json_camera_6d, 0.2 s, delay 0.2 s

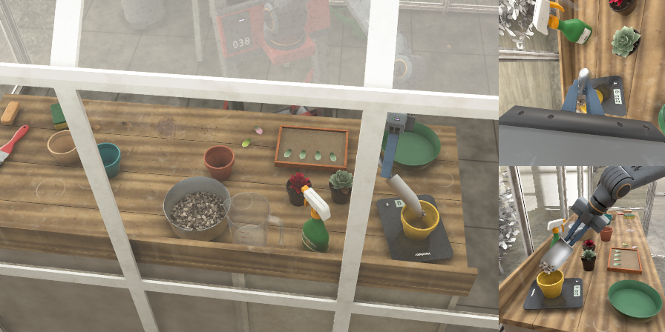R 363 16 1692, -15 96 24, 27 -19 94, 17. Camera 1522, -4 -64 -77
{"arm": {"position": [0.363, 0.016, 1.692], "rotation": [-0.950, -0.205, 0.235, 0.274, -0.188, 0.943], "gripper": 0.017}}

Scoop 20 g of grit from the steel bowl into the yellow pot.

{"arm": {"position": [0.368, 0.020, 1.670], "rotation": [-0.987, -0.149, -0.061, -0.042, -0.129, 0.991], "gripper": 0.000}}
